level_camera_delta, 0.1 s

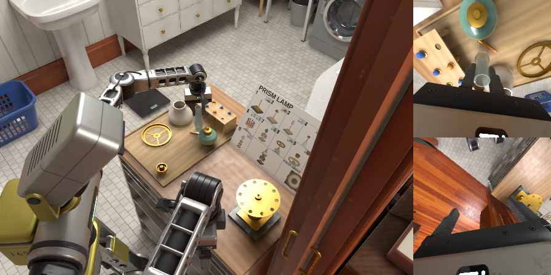R -8 752 344, 0 100 0, -5 0 100, 110. L -40 1039 1058, 0 100 0, -99 0 -11, 28. Base. Camera 1151, 0 75 66, 100 0 0

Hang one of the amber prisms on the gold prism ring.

R500500500 L500494500500500500492 B500500500
